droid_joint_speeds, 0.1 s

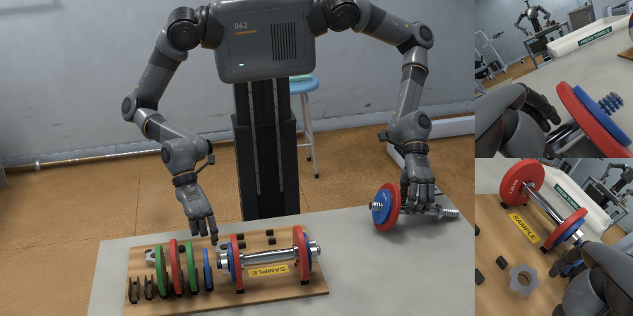R joints -12 38 -22 120 19 -56 19, 464 -238 909, 0 0 -100, 96 26 0, 40, tips 17 8 124, 27 85 125, 6 43 75, -13 41 67. L joints -21 64 -27 114 0 -19 73, 444 304 901, 17 -26 -95, -99 -3 -16, 40, tips 17 -18 124, 26 -75 125, 6 -75 125, -15 -75 121. Torso joints 800. Base. Camera 1742 -212 1775, -89 5 -46, 11 99 -9

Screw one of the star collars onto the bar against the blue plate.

[0.15, -0.20, -0.20, -0.14, -0.24, -0.05, 0.11, 0.59, 0.000, 0.000, 0.000, 0.000, 0.000, 0.000, 0.000, 0.000, 0.000, 0.000, 0.000, 0.000, 0.00, 0.00, 0.00, 0.01, -0.01, -0.01, 0.00, 0.59, 0.000, 0.000, 0.000, 0.000, 0.000, 0.000, 0.000, 0.000, 0.000, 0.000, 0.000, 0.000, 0.000, 0.000, 0.000, 0.00]
